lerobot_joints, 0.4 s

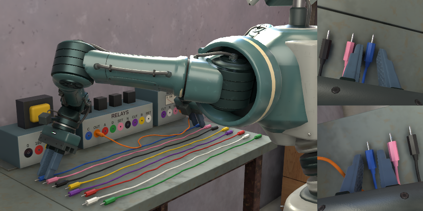R joints 97 29 -121 82 -99 87 -37, 525 -278 795, 1 -50 -87, -100 -1 0, 23. L joints 100 39 -126 83 -101 83 -43, 519 365 796, 0 50 -86, 100 1 0, 23. Torso joints 306. Base. Camera -443 943 1253, 67 -70 -24, -72 -69 0
{"right_j1.pos": 97.0, "right_j2.pos": 29.1, "right_j3.pos": -121.1, "right_j4.pos": 81.8, "right_j5.pos": -98.7, "right_j6.pos": 86.7, "right_j7.pos": -37.0, "right_grip.pos": 20, "left_j1.pos": 99.8, "left_j2.pos": 39.1, "left_j3.pos": -125.6, "left_j4.pos": 83.2, "left_j5.pos": -100.8, "left_j6.pos": 82.8, "left_j7.pos": -43.3, "left_grip.pos": 20, "t1.pos": 306.5, "forward.pos": 0.0, "left.pos": 0.0, "turn_left.pos": 0.0}

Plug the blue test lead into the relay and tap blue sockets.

{"right_j1.pos": 96.9, "right_j2.pos": 29.2, "right_j3.pos": -120.9, "right_j4.pos": 81.5, "right_j5.pos": -98.3, "right_j6.pos": 86.7, "right_j7.pos": -37.6, "right_grip.pos": 0, "left_j1.pos": 99.8, "left_j2.pos": 39.1, "left_j3.pos": -125.6, "left_j4.pos": 83.2, "left_j5.pos": -100.8, "left_j6.pos": 82.8, "left_j7.pos": -43.3, "left_grip.pos": 0, "t1.pos": 306.4, "forward.pos": 0.0, "left.pos": 0.1, "turn_left.pos": 0.0}
